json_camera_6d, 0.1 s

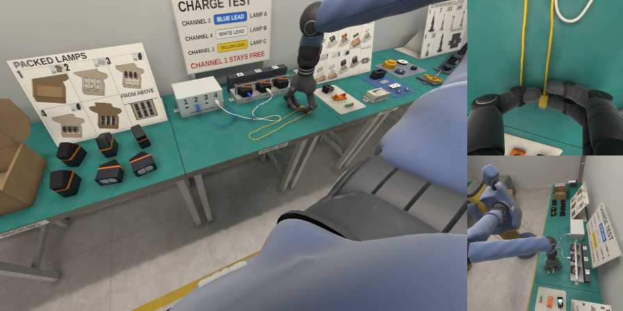R 303 -216 848, 13 60 79, -63 -56 53, 8, tips 0 -18 158, 15 10 159, -15 15 160. Base. Camera 517, 0 -64 -77
{"arm": {"position": [0.303, -0.216, 0.848], "rotation": [-0.763, 0.567, -0.311, -0.634, -0.562, 0.531], "gripper": 0.008, "thumb": [0.000, -0.018, 0.158], "index": [0.015, 0.010, 0.159], "middle": [-0.015, 0.015, 0.160]}, "base": [0.000, 0.000, 0.000]}

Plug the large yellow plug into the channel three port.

{"arm": {"position": [0.305, -0.214, 0.849], "rotation": [-0.761, 0.570, -0.309, -0.635, -0.558, 0.534], "gripper": 0.007, "thumb": [0.000, -0.018, 0.158], "index": [0.015, 0.008, 0.160], "middle": [-0.015, 0.014, 0.160]}, "base": [0.000, 0.000, 0.000]}
